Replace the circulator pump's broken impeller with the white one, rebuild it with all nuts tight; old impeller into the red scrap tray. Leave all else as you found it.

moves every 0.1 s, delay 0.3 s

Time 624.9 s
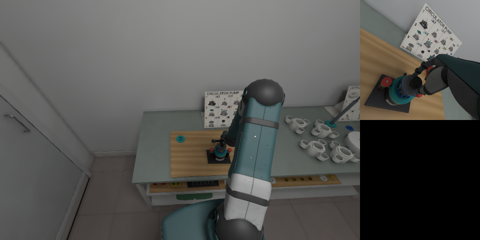C547 R569702388500600501529500596006t501532624i528561625m507545575e557565333

Rt517516495
hold
Rt510515496i499487496
Rt509506499i498496499
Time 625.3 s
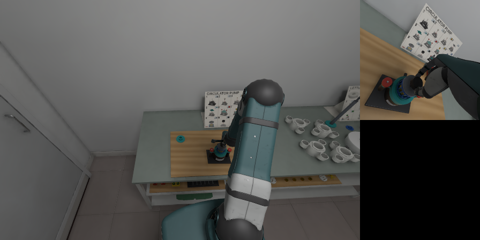C547 R569702388500600501529500596013t505527624i519565625m507545575e557565333

Rt508497500i497505500
Rt508496500i498506500
hold
Rt500498500i500502500
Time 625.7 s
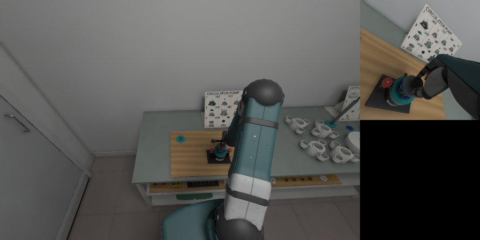C547 R569702388500600501529499596016t510525624i516567625m507545575e557565333

Ri501501500
Rt499500500i500501500
Ri500501500
Rm500499500
hold
R500498500t500493500i500507500
